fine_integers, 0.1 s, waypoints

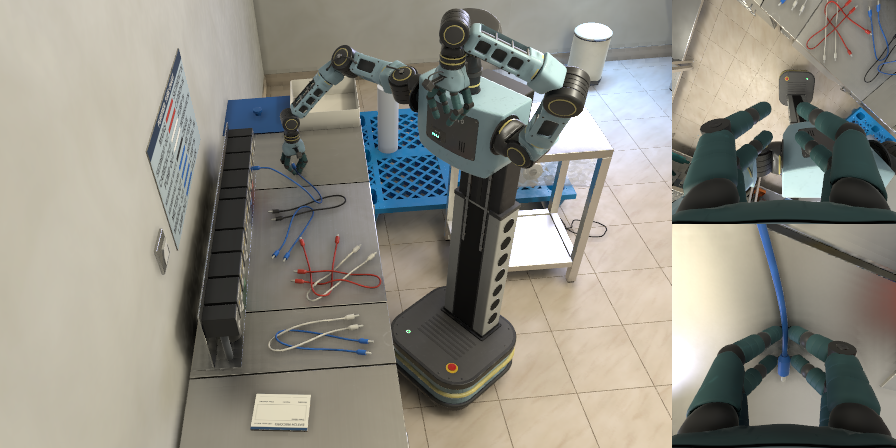R 264 -634 885, 0 0 -100, 95 -32 0, 4, tips 19 -8 131, 19 12 131, -19 15 131, -19 -16 131. L 314 156 1500, 0 0 -100, 0 -100 0, 26, tips 19 21 131, 19 -21 131, -19 -21 131, -19 21 131. Base. Camera 1325 1016 2325, -45 -60 -67, -77 64 -6
26370,-63402,88483,25495,18338,64,400,1869,-843,13107,1857,1177,13114,-1857,1541,13088,-1857,-1552,13075,31425,15636,150040,31412,2,-5,2556,1857,2075,13090,1857,-2101,13123,-1857,-2100,13123,-1857,2102,13122,0,0,0

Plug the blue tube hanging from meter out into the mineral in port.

26383,-63489,88003,25508,18350,33,0,1870,-431,13085,1857,734,13093,-1857,1568,13088,-1857,-1595,13077,31462,15514,150057,31417,1,0,2558,1857,2076,13156,1857,-2138,13132,-1857,-2137,13132,-1857,2138,13131,-27,20,-4
